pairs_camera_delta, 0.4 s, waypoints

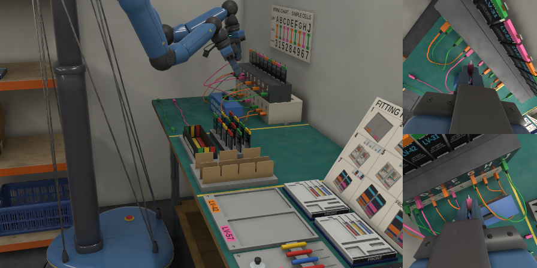R 158 -275 1940, 49 81 32, 0 36 -93, 12. L 166 -361 2085, 18 92 36, 76 11 -64, 12. Base. Camera 622, -1 -94 -35

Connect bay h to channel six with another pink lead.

R: position x=+24 y=+85 z=+51 rotation rx=-0.3 ry=-12.0 rz=-6.0 grip=-12 | L: position x=+19 y=+11 z=-4 rotation rx=+4.0 ry=+7.4 rz=+7.2 grip=-12 | base forward=+0 left=+0 turn_left=+0.0
